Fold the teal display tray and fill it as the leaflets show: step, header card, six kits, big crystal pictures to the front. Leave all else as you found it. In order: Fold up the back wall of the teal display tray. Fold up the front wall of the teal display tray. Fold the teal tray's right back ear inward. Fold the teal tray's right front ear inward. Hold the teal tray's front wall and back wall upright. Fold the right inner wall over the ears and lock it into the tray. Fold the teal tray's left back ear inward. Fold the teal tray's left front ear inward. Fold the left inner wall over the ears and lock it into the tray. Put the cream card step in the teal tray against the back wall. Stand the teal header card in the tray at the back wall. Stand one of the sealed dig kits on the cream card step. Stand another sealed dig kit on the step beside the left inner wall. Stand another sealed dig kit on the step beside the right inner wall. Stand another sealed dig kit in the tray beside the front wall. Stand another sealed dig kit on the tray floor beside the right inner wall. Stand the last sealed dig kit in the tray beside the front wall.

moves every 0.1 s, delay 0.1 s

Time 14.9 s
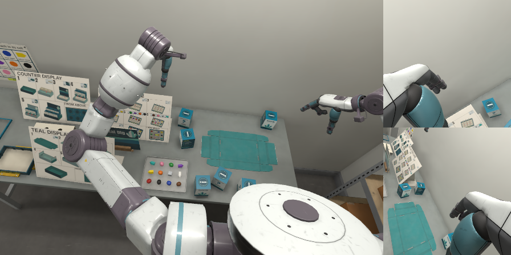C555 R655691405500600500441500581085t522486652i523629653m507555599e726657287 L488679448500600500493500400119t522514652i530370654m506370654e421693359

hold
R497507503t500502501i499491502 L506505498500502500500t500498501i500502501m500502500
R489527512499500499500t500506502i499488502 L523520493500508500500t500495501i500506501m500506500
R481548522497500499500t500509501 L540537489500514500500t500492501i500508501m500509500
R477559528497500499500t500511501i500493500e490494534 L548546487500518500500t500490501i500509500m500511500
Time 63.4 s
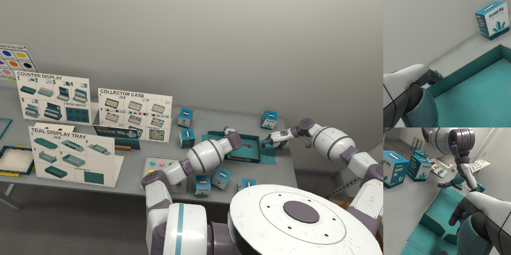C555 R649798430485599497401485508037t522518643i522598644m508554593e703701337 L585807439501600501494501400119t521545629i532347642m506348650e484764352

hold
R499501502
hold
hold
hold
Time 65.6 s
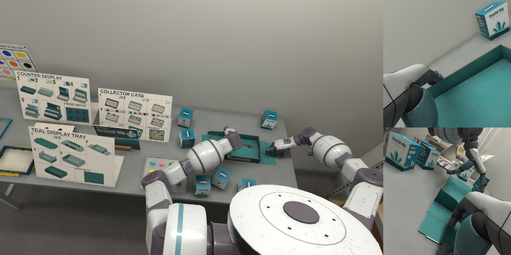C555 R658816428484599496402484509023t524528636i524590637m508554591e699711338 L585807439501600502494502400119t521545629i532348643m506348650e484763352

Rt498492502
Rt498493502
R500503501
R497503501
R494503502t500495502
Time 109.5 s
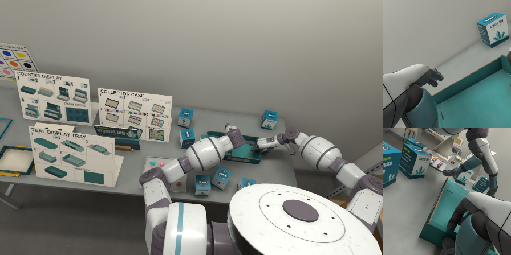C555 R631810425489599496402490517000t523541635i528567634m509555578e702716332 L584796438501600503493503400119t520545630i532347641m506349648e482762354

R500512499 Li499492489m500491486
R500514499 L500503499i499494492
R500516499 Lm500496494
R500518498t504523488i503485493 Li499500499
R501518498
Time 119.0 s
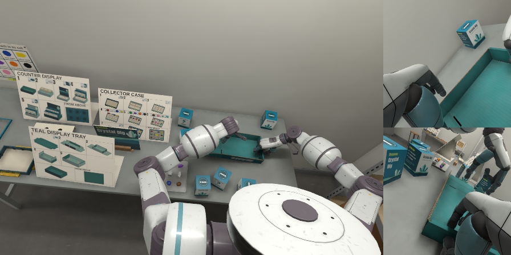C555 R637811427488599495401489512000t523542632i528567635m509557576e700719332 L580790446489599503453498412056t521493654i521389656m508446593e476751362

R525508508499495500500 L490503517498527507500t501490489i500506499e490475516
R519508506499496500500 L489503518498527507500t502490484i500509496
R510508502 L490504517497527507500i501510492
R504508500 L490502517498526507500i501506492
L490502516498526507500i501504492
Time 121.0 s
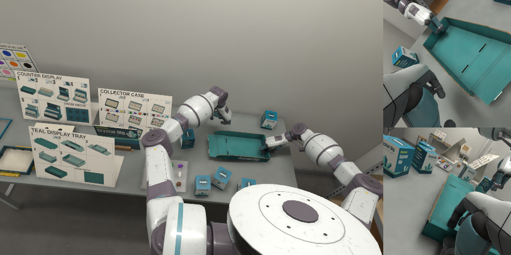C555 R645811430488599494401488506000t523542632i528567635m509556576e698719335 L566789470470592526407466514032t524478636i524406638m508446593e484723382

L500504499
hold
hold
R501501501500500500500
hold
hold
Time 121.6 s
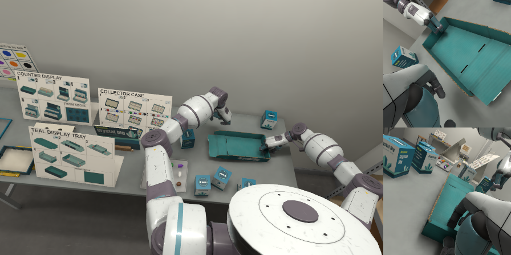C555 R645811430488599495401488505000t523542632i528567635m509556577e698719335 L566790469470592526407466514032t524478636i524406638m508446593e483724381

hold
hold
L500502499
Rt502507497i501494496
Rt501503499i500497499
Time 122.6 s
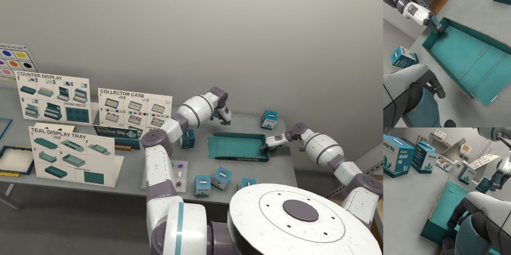C555 R645811430488599495401488506002t523540633i528568636m509557578e698719335 L566790469470592526407466514032t524478636i524406638m508446593e483724381

Rt500494500i499508500m500498504
Rt501492501i499510500m500499506
Rt501496501i498508500m500498510
Rt501500500i499504500m499500516
R500505499499500500500t500503500m499500515
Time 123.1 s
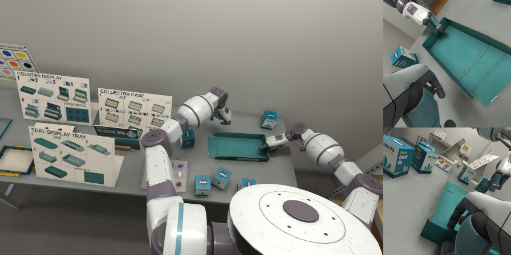C555 R645810430488599495401488506013t524533634i526579635m509554582e698719335 L566790469470592526407466514032t524478636i524406638m508446593e483724381

R500508498498500500500t500503500m499501514
R500507498t500503500m499503513
R499504498m499503513
R498504498498499499500m499504512
Rm500504510
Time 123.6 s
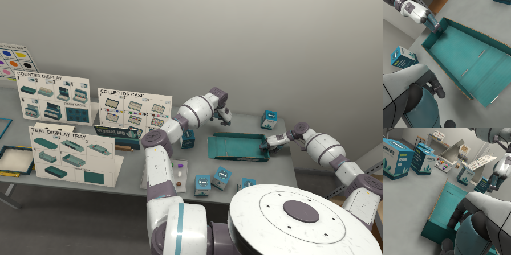C555 R646809430487599494401487506009t524537633i526579635m508553594e698718334 L566791469470592525407466514032t524478636i524406638m508446593e484724381

hold
hold
hold
Rt500496500i499503500m500500497
Rt500493501i499506500
Rt500490501i499509499m500499496
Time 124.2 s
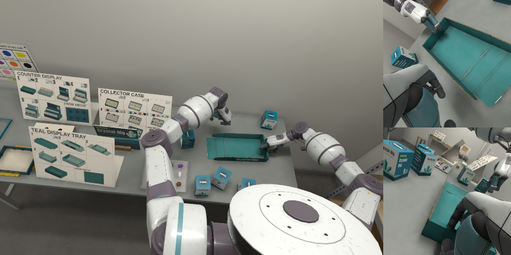C555 R645809430487599494401488506012t524536633i526581635m508555594e698718334 L566790469470592526407466514032t524478636i524406638m508446593e483724381

Rt500489501i499510500
Rt499489505i498511506
Rt498489511i497510512
Rt497490515i497511516m500500502
Rt498491513i498509512
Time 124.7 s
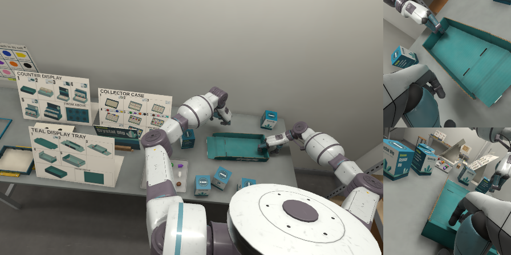C555 R645809430488599494401488506037t523519642i523598645m508554590e698718335 L566790469470592526407466514032t524478636i524406638m508446593e483724381

Rt501491507i500506506m500500503
R500505499500500499500t502489503i500509502
R494505498502498495500t503489501i500511501m500500503
R486505496504496491500t502489501i500513501m500500503
R479505495503496488500t498489500i500511500m500500504
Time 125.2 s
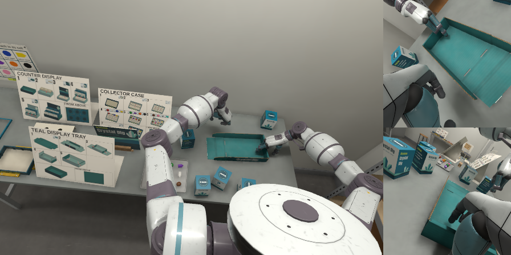C555 R644809430492600495400492504061t524502653i521615655m509554590e698718335 L566790469470592526407466514032t524478636i524406638m508446593e483724381

R477505496501498488500t497489500i500510499
R480504499500499490500t498489498i501508498m500500501e495491511
R485504499500500493500i500505499m500500499e495493509
R491509498i500503499
R495511498500500499500t500499500
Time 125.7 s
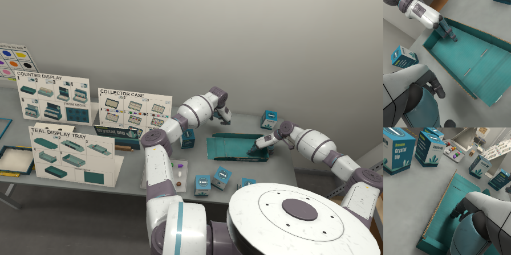C555 R635811429509600497400509501084t522487652i521629653m509554594e697714339 L565790469470592526407466514032t524478636i524406638m508446593e483724382

R498516498
R499519498
R499522498i501504499
R499524498
Ri502504499
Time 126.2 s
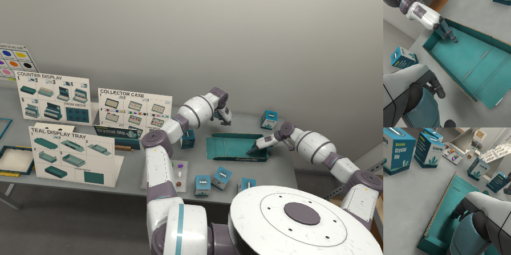C555 R635813429504600498400504501084t521486652i521628653m509554594e696716338 L566790469470592526407466514032t524478636i524406638m508446593e484724381

hold
R497520499
hold
Ri503496502
Ri503496502 L494508499500499501500
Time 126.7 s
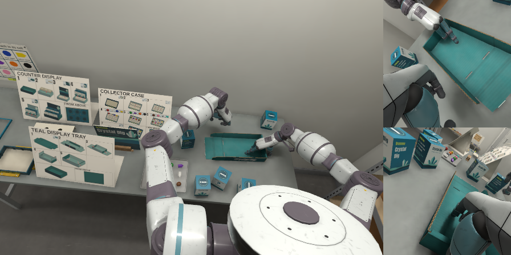C555 R634814429501600498400501501088t522486652i521634651m509554594e696718338 L566791469470592526407466514032t524478636i524406638m508446593e484724381

Ri503495502 L482526492500496501500
Ri503494502 L477540488499495501500
Ri503493503 L484539493500496500500
Ri503492503 L491525495
Ri503492503 L486513486
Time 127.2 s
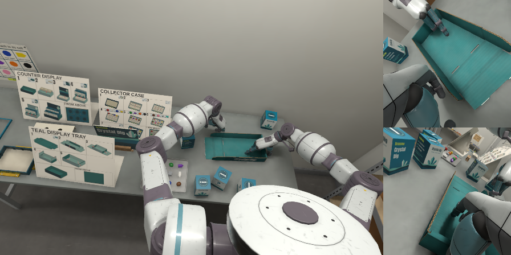C555 R634813429501600498400501501087t522486652i521633652m509554594e696718338 L558804464468592524407465509032t524478636i524406638m508446593e478730377

Rt499502500 L485504475
Ri502491503 L494501470
Ri502490504 L510502473e488503493
Ri502490504 L522502479
Rt500499500i502490503 L528501487
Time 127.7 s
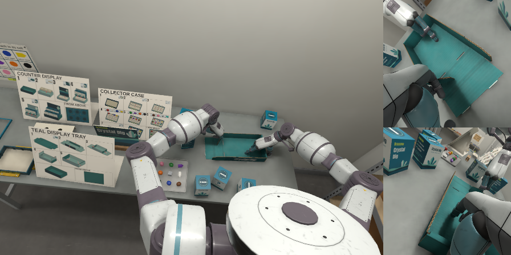C555 R634813429501600498400501502084t521488652i521631652m509554594e696718338 L556806452468592524406466508032t524478636i524406638m508446593e468734372

L531502494i500499500
Ri502491503 L530502502
L529501510
L529501517
Ri502494502 L535501522
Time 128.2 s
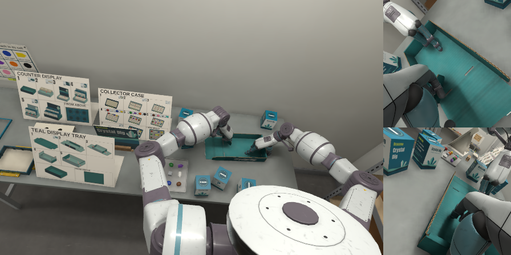C555 R633813429501600498400501501084t521486652i522628653m509554594e696718338 L571806450468592524407465509032t524478636i524406638m508446593e476735374

L532495517499500500500
L517480504
L497473486498499500500
L484482469496499500500e467498494
L479496459494498500500e463504489
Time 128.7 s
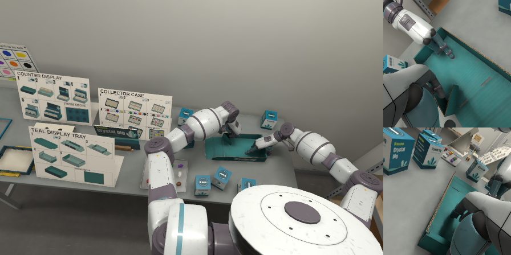C555 R633813429501600498400501501085t521486652i522629653m509554594e696718338 L579798450468592522407465509032t524478636i524405638m508446593e486732377

L479503456493498500500e463507485
L479503455493498501500
Ri502495502 L479503455493498501500
Ri502495502 L479502454493497501500
L479503454492497500500
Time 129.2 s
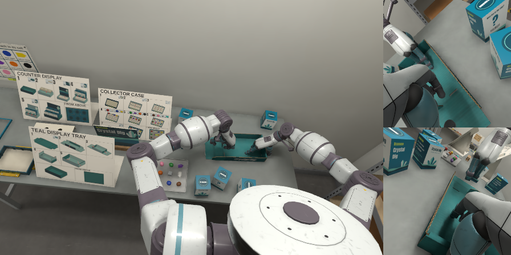C555 R633813429501600498400501501085t521486652i522630653m509554594e696718338 L568798427467593512407465509032t524478636i524405638m508446593e468735371

L481509460493498500500
L485525471494499501500
Ri502492503 L485530490496499501500
L477521515
L477507533
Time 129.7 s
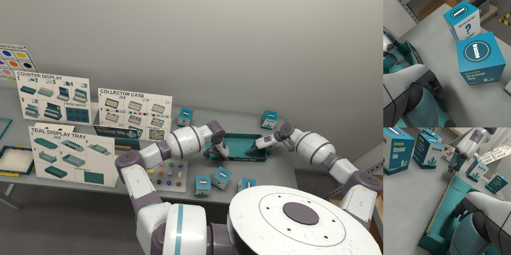C555 R634813429501600498400501501085t521486652i521630652m509554594e696718338 L558805412465594504407465509032t524478636i524405638m508446593e457740363

L491502537e508491511
L508502532i500501500
L521501527
Ri502492503 L527502519
Ri502491503 L530502512
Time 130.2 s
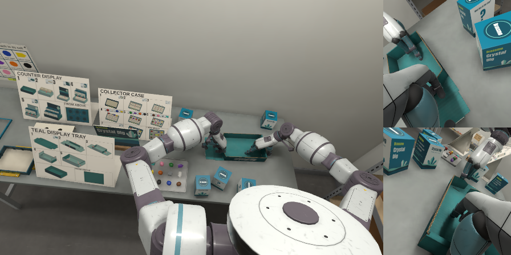C555 R633813429501600498400501501085t521486652i522630652m509554594e696718338 L559806427466594503407466509032t524478636i524406638m508446593e462737367

L530502504i499499500
L528503496
L525503489
Ri502489503 L520502485
L514502486
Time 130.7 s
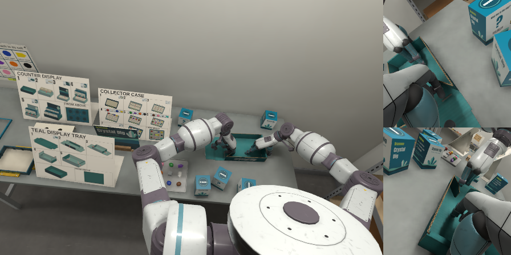C555 R634813429501600498400501501086t521486652i522631652m509554594e696718338 L572806425465594503407465509032t524478636i524406638m508446593e473739371

L507502493
Ri502488504 L502502499
hold
Ri502487504
Ri502487504
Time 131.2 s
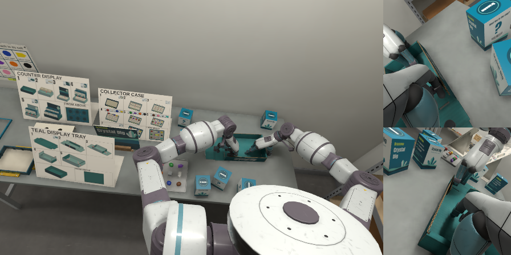C555 R634813429501600498400501501086t521486652i522631652m509554594e696718338 L575806422465594503407465509032t524478636i524406638m508446593e474740370

hold
Ri502487504
Ri502486504 L501501503
Li500499500
hold
L500502502
Ri502486504
hold
hold
Ri502485504
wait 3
Li500501500
hold
Ri502485504
hold
Ri502484504
hold
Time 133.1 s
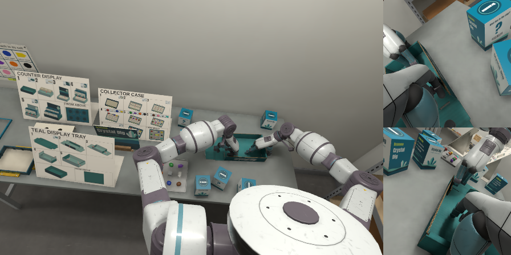C555 R633813429501600498400501501085t521486652i522630652m509554594e696718338 L575805422465594503407465509032t524478636i524406638m508446593e474740370

Ri502483504
Ri501482504
hold
hold
hold
Ri502483504
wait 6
L496484506499499496500
L490469510499498491500
L483472516498496483500e468497489
L478493517496495476500
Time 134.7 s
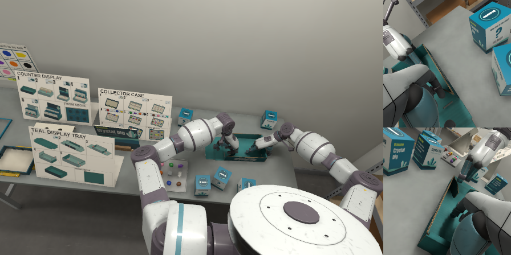C555 R633813429500600498400500501085t521486652i522630652m509554594e696718338 L574799424471596503405471508032t524478636i524406638m508445593e470738370

L474507519496494472500
L473512519497494473500
L469522516498495480500
L467534512499497488500
L475538507499498495500
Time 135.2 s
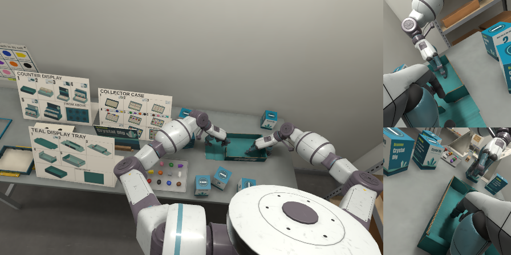C555 R633813429500600498400500501085t521486652i521629652m509554594e696718338 L563800431511599496401511500032t524478636i524406638m508445593e455746357

L488534503
L497526502
L500521501
L501515501
L501511502500500500500
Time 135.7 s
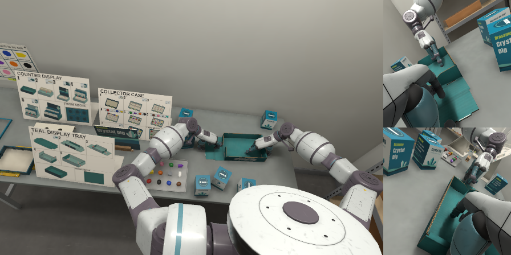C555 R633813429500600498400500501085t521486652i522630652m509554594e696718338 L557814433515599495401515498032t524478636i524406638m508445593e455752352

hold
L500504502
hold
Lt499500501
hold
Ri502483504 L502503502
L505503503
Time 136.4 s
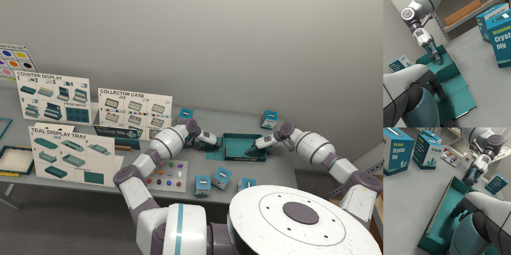C555 R633813429500600498400500501085t521486652i521629652m509554594e696718338 L557816432515599495401515498032t524478636i524406638m508445593e456752352

L509503503
L512504503t500501500
L511504502e505499504
L508504502
Ri503483504
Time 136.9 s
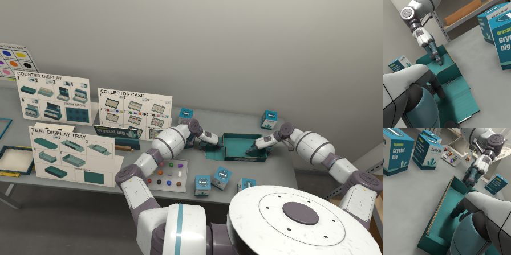C555 R633813429501600498400501501085t521486652i521629652m509554594e696718338 L559816433515599495401515498034t524480637i524406638m508445593e457752353

Lt499497500
hold
L506505501t499496499
L506505501
L507502501t499495499
L508498501
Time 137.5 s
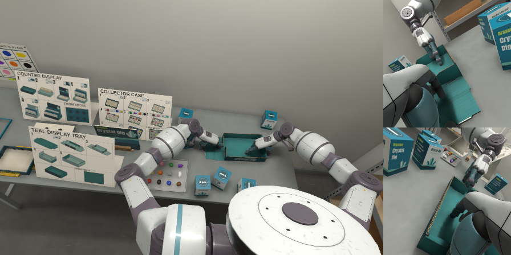C555 R633813429500600498400501501084t521486652i522629653m509554594e696718338 L559816433514599495401514498034t524480637i524406638m508445593e457751353

L508495501t499494498
L509493502
L510492502t499493497
L511491502t499492496
Ri502484504 L513492501
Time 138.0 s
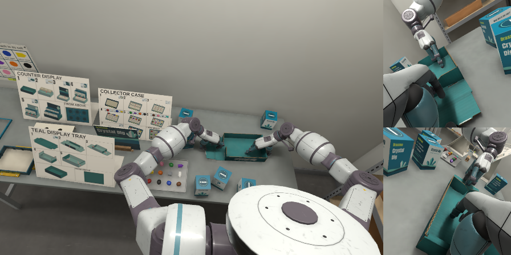C555 R633813429501600498400501501084t521486652i522627653m509554594e696718338 L560812433515599495401515498034t524481638i524406638m508445593e457751354

L513493501t499493496
Ri501487503 L512493502
L512493502
L514493502t500496498
L516493502t500497499
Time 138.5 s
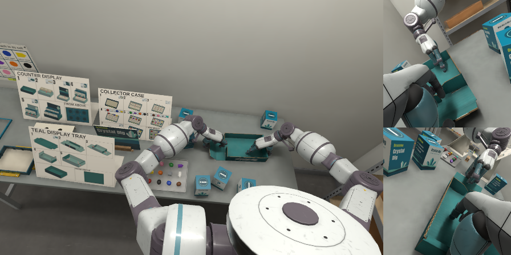C555 R633813429500600498400500501082t521486652i522624654m509554594e696718338 L564807433515599495401515498030t523476635i524406638m508445593e458750355

L518494503t501497500
L515496503
L502502502t501498501
L487509501
L478514500t501499501
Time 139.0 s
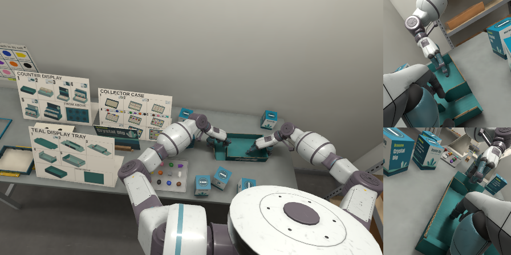C555 R633813429500600498400500501083t521486652i522625654m509554594e696718338 L568804433515599495401515498030t523476635i524406638m508445593e460749357

L477517500t500500501
L482520501t500500501
L486520502t500502501
L493515502
Lt500502500
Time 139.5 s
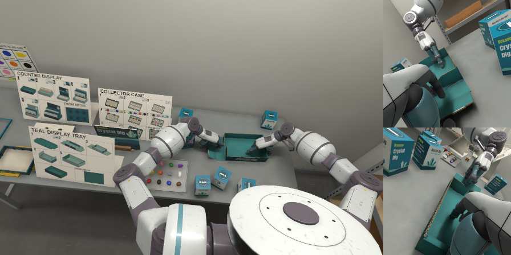C555 R633813429500600498400500501083t521486652i522625654m509554594e696718338 L558812432516599495401516498030t523477636i524406638m508445593e456751353

hold
Lt500501500
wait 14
L508506503e504499504
L516509503
L525508504
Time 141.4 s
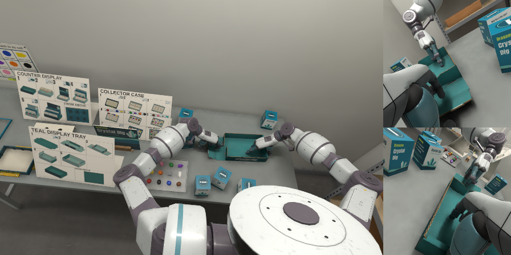C555 R633813429500600498400500501083t521486652i522625654m509554594e696718338 L559813433515599495401515498032t524478637i524406638m508446593e456751353

L527504503
L524501503
L517498501
L510494500
L507491500
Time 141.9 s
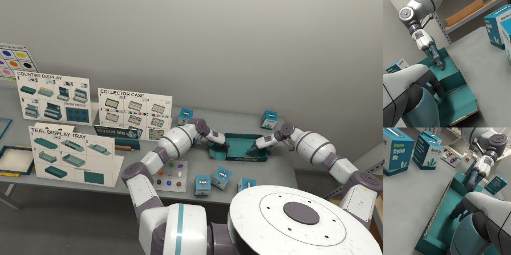C555 R633813429500600498400500501083t521486652i522625654m509554594e696718338 L570814432515599495401515498033t524479637i524406638m508445593e463752356

L506489500
Ri501488503 L507486499
L508482497500501498500
L509479497500501496500
L511478497500502494500t501499499
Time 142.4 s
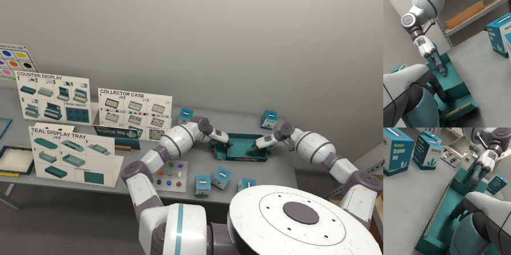C555 R633813429500600498400500501083t521486652i522625654m509554594e696718338 L573807431516599495401516499033t523479637i524406638m508445593e463751356

L514478499499503493500t501498499
L521479500499504491500
L525483501499504489500e513504503
L527492502499505490500
L525500505500505491500
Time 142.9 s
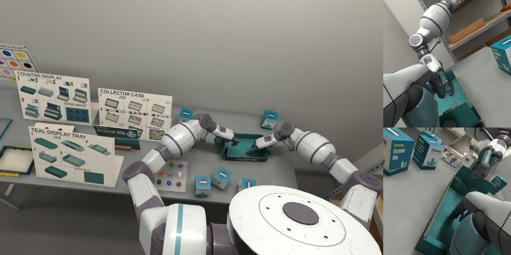C555 R633813429500600498400500501082t521486652i522624654m509554594e696718338 L581795429529595493405530504032t524478636i524406638m508445593e465752357

L520507505500505493500
L514511503499503494500
L508511503499502494500t500501501
L504512503499500495500
L501514503500500496500
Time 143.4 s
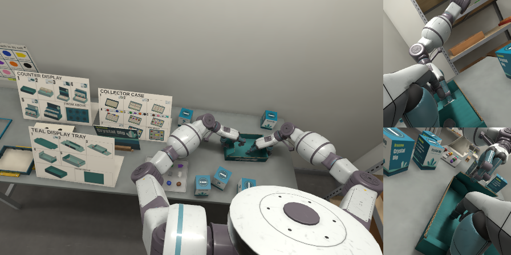C555 R633813429500600498400500501082t521486652i522625654m509554594e696718338 L591796429541591490410542510030t524477636i524406638m508445593e474756357

L500515502500500497500t499502501
L498514502t499504502
L498513502t499505502
L498513502t499507503
Lt499509503
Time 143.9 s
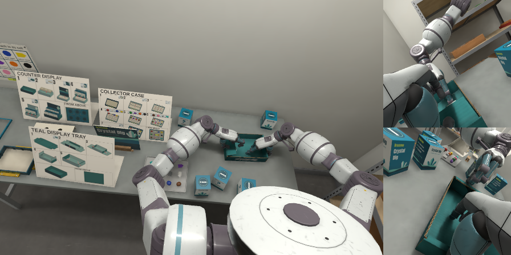C555 R633813429500600498400501501082t521486652i521625654m509554594e696718338 L591799429545589490411545510026t524473635i524406638m508445593e475758355

Ri502489502 L499510503t498511503
Lt499512503
L499510503499500499500t499512503
Ri502488503 Lt499511502
Lt497510502
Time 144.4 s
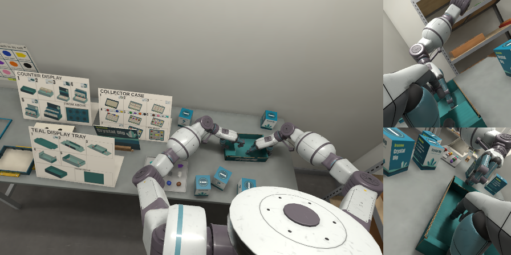C555 R633813429500600498400500501083t521486652i521625654m509554594e696718338 L591799429544589490411545510030t524476636i524406638m508445593e475758355

Ri503487503 Lt497508501
L501510503t498507502
hold
Lt498506502
hold
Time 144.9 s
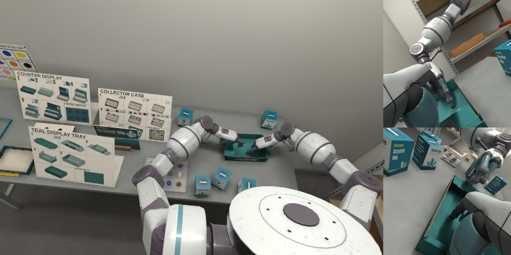C555 R633813429500600498400500501082t521486652i522624654m509554594e696718338 L590799429543590490411544510034t524481636i524406638m508445593e475758355

Lt497504501
Lt497504500
Ri503488503 Lt497503500
hold
Lt497502501
Lt497501500
hold
Lt497502500
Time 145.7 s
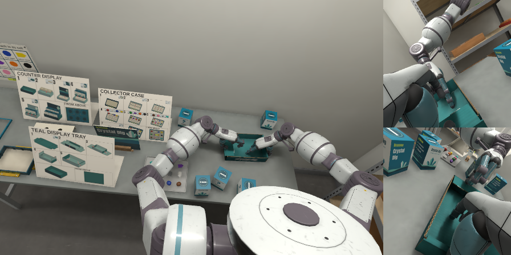C555 R633813429500600498400500501083t521486652i522625654m509554594e696718338 L590799429544589490411544510033t524479635i524406638m508445593e475758355

hold
hold
Lt497504501
hold
hold
